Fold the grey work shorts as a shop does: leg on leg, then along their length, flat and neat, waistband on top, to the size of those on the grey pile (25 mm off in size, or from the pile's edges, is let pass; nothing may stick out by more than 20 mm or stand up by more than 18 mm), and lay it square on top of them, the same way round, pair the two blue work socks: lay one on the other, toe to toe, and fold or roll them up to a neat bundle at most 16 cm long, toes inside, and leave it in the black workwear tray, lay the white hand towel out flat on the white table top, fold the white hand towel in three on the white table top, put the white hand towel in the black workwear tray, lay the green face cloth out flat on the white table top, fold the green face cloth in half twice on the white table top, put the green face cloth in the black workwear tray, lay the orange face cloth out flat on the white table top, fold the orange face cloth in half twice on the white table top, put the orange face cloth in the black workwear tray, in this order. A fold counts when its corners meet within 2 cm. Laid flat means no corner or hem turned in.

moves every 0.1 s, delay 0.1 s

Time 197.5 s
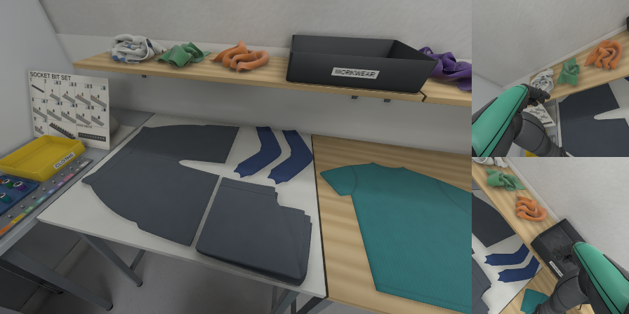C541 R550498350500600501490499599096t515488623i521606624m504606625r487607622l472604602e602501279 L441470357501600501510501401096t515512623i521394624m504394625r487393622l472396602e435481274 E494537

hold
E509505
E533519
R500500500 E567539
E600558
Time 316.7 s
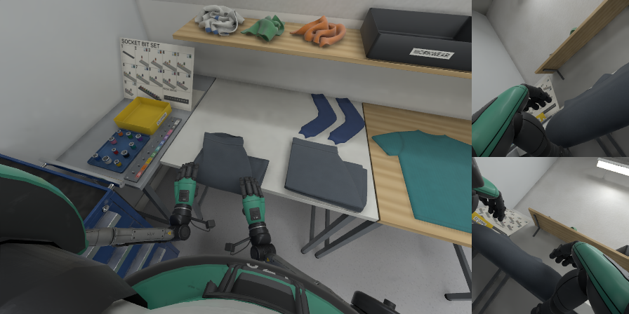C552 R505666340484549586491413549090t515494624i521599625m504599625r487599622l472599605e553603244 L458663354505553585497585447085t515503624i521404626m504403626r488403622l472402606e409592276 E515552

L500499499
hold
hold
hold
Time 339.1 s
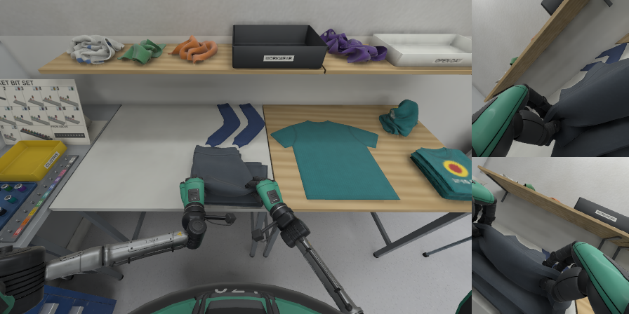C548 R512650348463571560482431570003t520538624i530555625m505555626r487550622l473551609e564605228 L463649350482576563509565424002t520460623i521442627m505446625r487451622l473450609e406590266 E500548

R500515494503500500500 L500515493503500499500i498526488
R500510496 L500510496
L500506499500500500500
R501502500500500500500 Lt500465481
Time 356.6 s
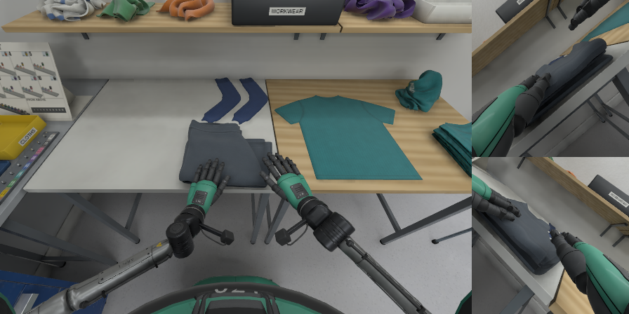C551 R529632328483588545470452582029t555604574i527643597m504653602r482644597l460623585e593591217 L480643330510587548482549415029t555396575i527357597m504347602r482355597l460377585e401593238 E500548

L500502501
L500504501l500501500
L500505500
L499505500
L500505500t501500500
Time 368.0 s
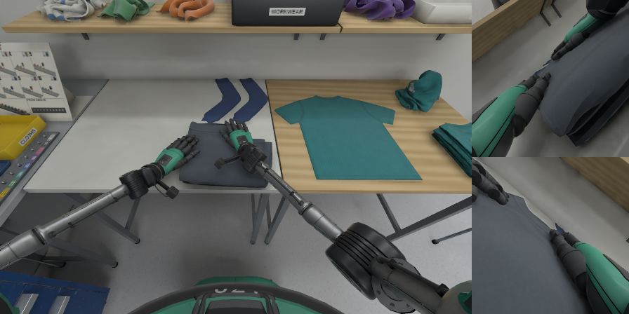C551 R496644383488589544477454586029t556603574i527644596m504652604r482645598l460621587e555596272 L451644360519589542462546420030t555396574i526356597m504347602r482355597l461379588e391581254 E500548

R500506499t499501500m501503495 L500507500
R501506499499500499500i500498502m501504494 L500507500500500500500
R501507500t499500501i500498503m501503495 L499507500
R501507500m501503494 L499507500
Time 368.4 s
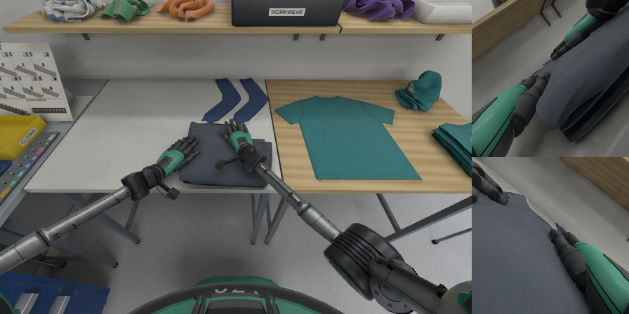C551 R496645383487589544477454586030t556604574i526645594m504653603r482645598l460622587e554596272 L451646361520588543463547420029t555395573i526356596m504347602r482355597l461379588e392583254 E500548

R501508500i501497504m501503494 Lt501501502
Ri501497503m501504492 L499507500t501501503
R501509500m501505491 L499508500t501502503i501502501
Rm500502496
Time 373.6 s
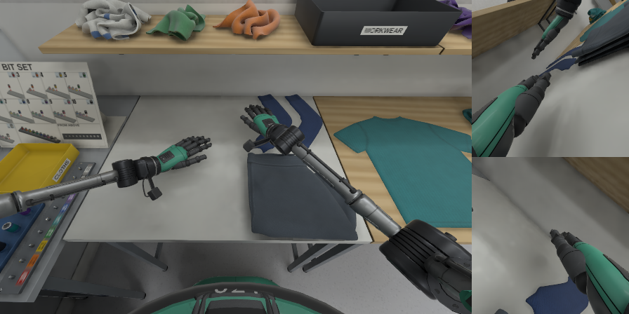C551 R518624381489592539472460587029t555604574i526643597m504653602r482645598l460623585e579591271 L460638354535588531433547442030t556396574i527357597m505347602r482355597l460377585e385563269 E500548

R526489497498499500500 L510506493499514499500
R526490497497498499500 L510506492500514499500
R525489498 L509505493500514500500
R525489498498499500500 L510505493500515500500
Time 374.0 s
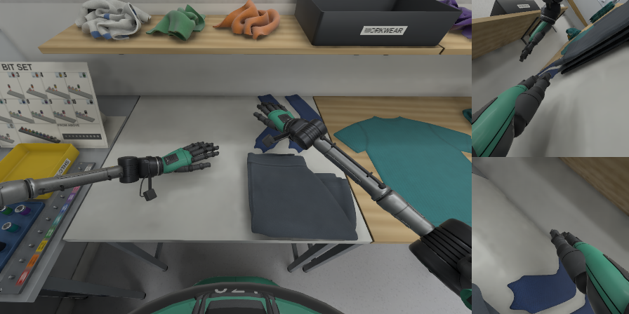C551 R529619379489593536470463588029t555604574i526643597m504653602r482645598l460623585e589586270 L464641351542588523423548458030t556396574i527357597m505347602r482355597l460377585e388561276 E500548

R526489497498499500500e523483498 L510505493500515499500
R525490498498499500500e521482498 L509506494500513499500
R515493499498499500500e511490499 L506504496499508500500
R505497499e503497500
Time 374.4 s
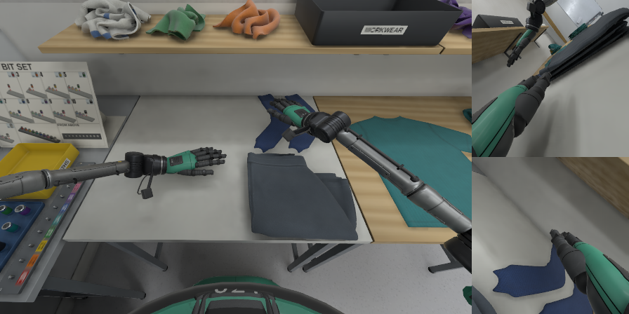C551 R540615378488594533469465588029t555604574i526643597m504653602r482645598l460623585e599579268 L469643347546587514416548476030t556396574i527357597m505347602r482355597l460377585e393561281 E500548

L500500500500500500500
hold
L500499500
R500500500 L502497500500499500500
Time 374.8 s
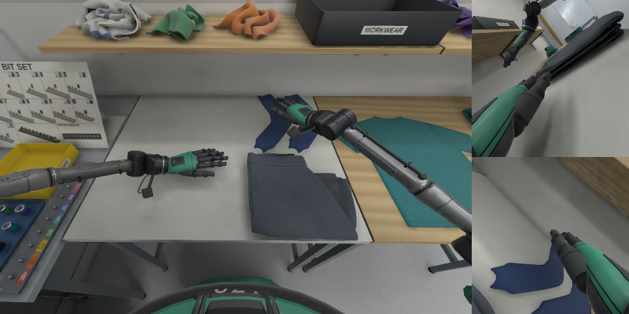C551 R541614378488594532468466588029t555604574i526643597m504653602r482645598l460623585e600578268 L469643347547588512415548478030t556396574i527357597m505347602r482355597l460377585e394561282 E500548

L508489504498494503500
L515480509496489506500
L518475510495488508500
L518474510495487508500
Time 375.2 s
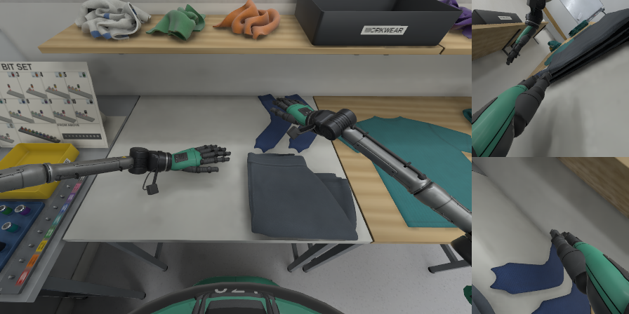C551 R541614378488594532468466589029t555604574i526643597m504653602r482645598l460623585e599578268 L473639349542590513416544469030t556396574i527357597m505347602r482355597l460377586e393557283 E500548

L519474511495487508500
L519475511495487508500
L518475511495487508500
L518475510495487508500
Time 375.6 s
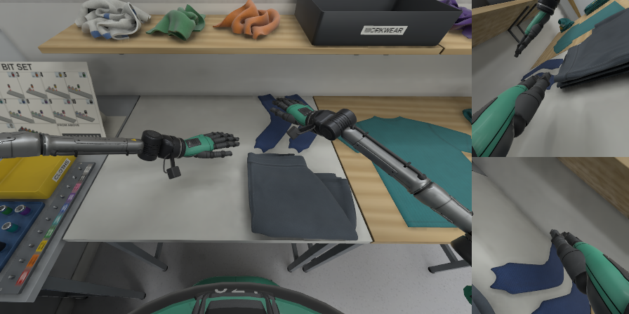C551 R541614378488594532468466589029t555604574i526643597m504653602r482645598l460623585e599578268 L480628354528595513419531450030t556396574i527357597m505347601r482355597l460377586e396542291 E500548

L518475511495487508500
L517476511496487509500
L515478510496489508500
L513481508496491507500e543462506
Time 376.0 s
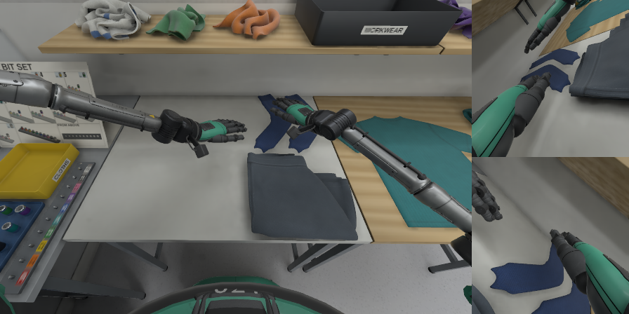C551 R541614378488594532468466589029t555604574i526643597m504653602r482645598l460623585e599578268 L488618358515598510429517432030t556396574i527357597m505347601r482355597l460377586e412520300 E500548

L511484507497492506500e532474502
L506491504e516489501
L502496501500499501500
hold
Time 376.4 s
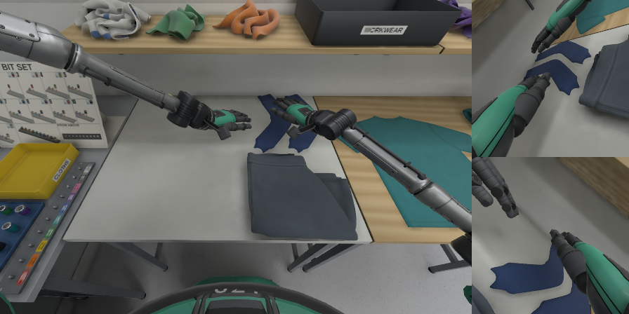C551 R541614378488594532468466588029t555604574i526643597m504653602r482645598l460623585e599578268 L492612361506600507435509424030t556396574i527357597m505347601r482355597l460377586e425508302 E500548

hold
hold
Lt512509506i499505506m500503503r500500501
Lt523535523i497514514m499514513r501506507l501501502
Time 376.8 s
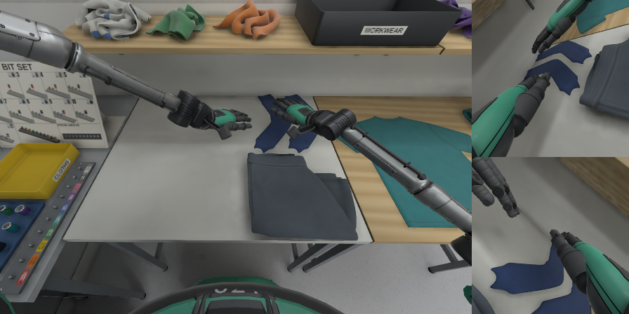C551 R541614378488594532468466589029t555604574i526643597m504653602r482645598l460623585e599578268 L492611361506600507436509424030t556396574i527357597m505347601r482355597l460377586e425508302 E500548

Lt512565540i495529523m499525518r503518516l504503505
Lt475587545i495530521m499537519r504524518l508510510
Lt445583530m500533512r504525515l510516514
Lt447556511i499512506r502516508l508513511
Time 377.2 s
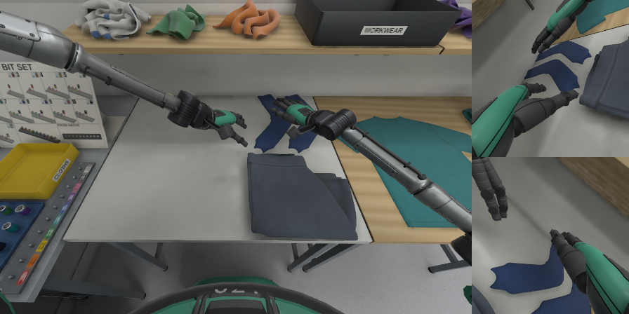C551 R541614378488594532468466589029t555604574i526643597m504653602r482645598l460623585e599578268 L492611361506600507436509424063t571455613i522382619m504372620r485371612l464381591e425508302 E500548

Lt471529499r501514506l504509507
Lt488511497m500503500l502504503
Rt501500500 Lt494504498
Rt513490506i499495506m500497503r500499500
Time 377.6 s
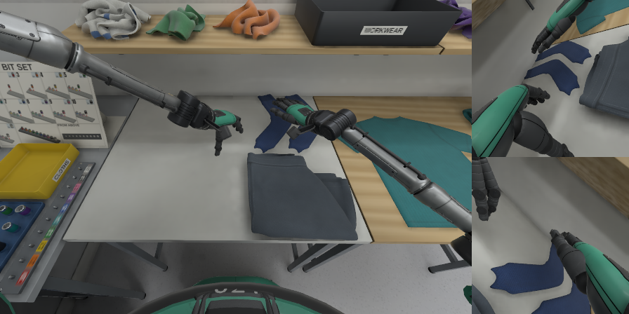C551 R541614378488594532468466589029t555604574i526643597m504653602r482645598l460623585e599578268 L492611361506600507436509424096t520511624i521394624m504393625r487391621l471396602e425508302 E500548

Rt523464523i497485515m500486512r501494506l501499502 Lt497500500
Rt511434540i496471523m500472518r502486513l504494508
Rt475413545i496470520m500469517r504475519l508487513
Rt445417529m500470511r504477515l509486513
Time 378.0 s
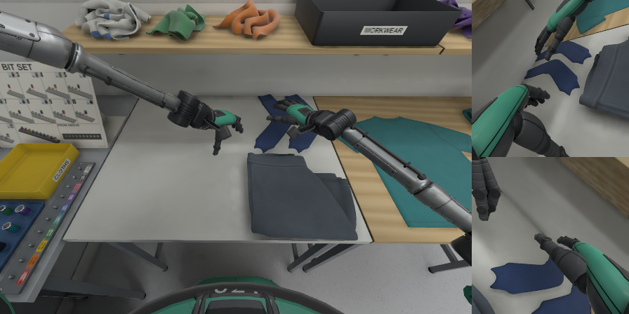C551 R541614378488594532468466589046t576573595i524629611m504639614r483639604l461621587e599578268 L492611361506600507436509424096t515512623i521394624m504394625r487393622l472395602e425508302 E500548

Rt447445511i499489506m500480506r503477511l507491508
Rt471471498m500488502r501486505
Rt489489497m500495501l502496503
Rt494496498r500497501
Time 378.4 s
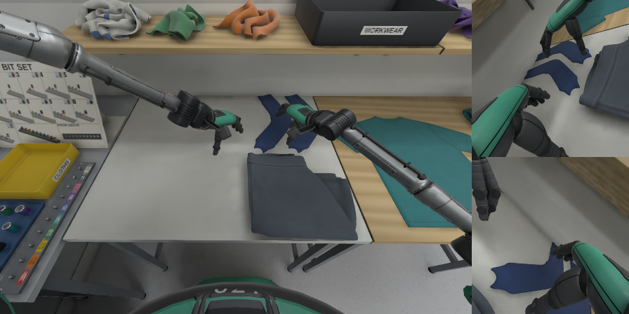C551 R541614378488594532468466588096t521492624i522607624m504608625r487610621l471607600e599578268 L492611361506600507436509424096t515512623i521394624m504394625r487393622l472395602e425508302 E500548

Rt495499500
R500499500 L500499500
Re502504501 Le500500499
Re504508502 Le499501498
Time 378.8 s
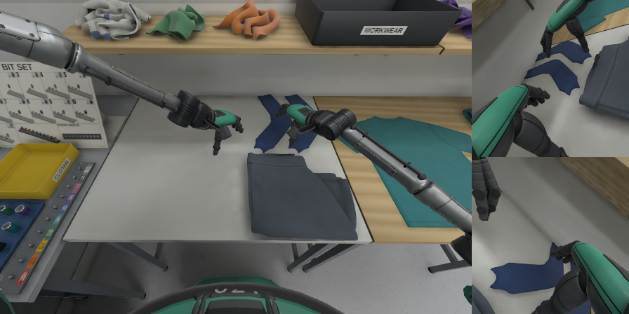C551 R541614378488594532468466589096t515488623i521605625m504606625r487607622l472605602e599578268 L492611361506600507436509424096t515512623i521394624m504394625r487393622l472395602e425508302 E500548

Re505511503 L500500499e498502498
R500497501e505511503 L500497501e498501497
R500497500e505512504 Le498502497
Re505513504 Le498503497
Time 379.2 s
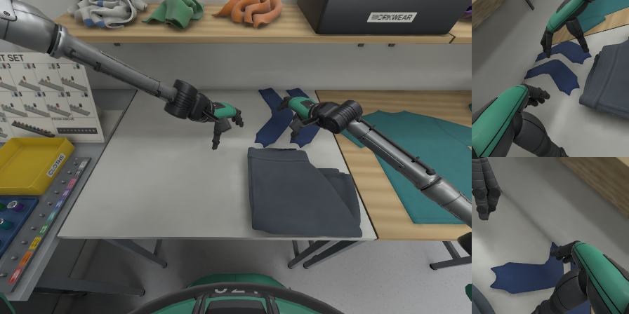C552 R541608376488594532468466589096t515488623i521605625m504606625r487607622l472605602e601576268 L492605359506600507436509424096t515512623i521394624m504394625r487393622l472395602e424503299 E500548

Re505514505 Le498504496
Re505515506 Le497504496
Re505516506 Le497505495
Re505516507 Le498505495
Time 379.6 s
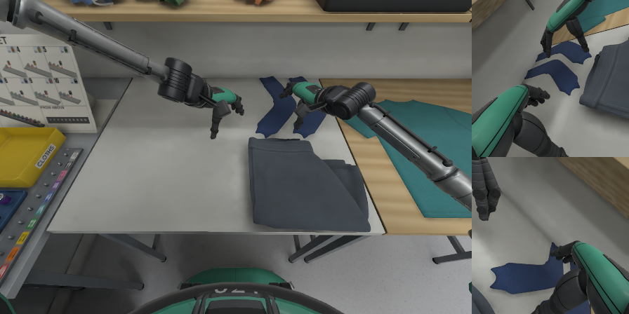C554 R541599373488594532468466589096t515488623i521605625m504606625r487607622l472605602e603573266 L492596356506600507436509424096t515512623i521394624m504394625r487393622l472395602e422496294 E500548

Re505516507 Le499505495
Re504516507 Le499505494
R500499501e504516508 Le500505494
Re504516508 Le500506494
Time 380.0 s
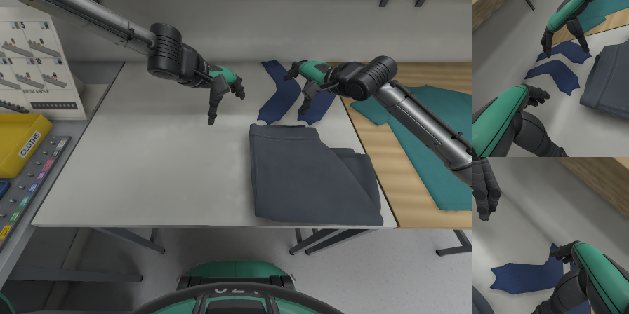C556 R541588368488594532469466589096t515488623i521605625m504606625r487607622l472605602e605570265 L492585352506600507435509424096t515512623i521394624m504394625r487393622l472395602e421489288 E500548

R500500500e503514507 L500501500e499507495
Re502511506 Le497508497
Re502509504 Le495508498
R500500500 L500501499
